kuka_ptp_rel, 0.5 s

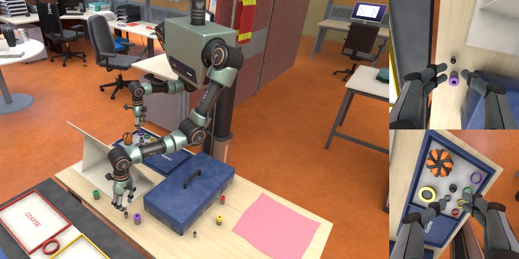R joints -28 -3 127 -5 -101 128, 255 -240 121, -4 -4 -100, -65 -76 5, 29, tips 0 -23 146, 12 23 147, -12 23 147. L joints 21 -1 72 -1 -92 28, 528 229 89, 0 0 -100, -89 -46 0, 26, tips 0 22 145, 12 -21 147, -12 -20 146. Torso joints 932. Base. Camera 742 1001 966, -48 -68 -55, -83 55 4

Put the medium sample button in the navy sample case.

R: PTP_REL {A1 -0.01, A2 -0.09, A3 0.07, A4 -0.09, A5 -0.05, A6 -0.06}
R: GRIP(29.1)
L: PTP_REL {A1 1.41, A2 -0.26, A3 -10.47, A4 -0.16, A5 9.27, A6 -5.54}
L: GRIP(26.1)
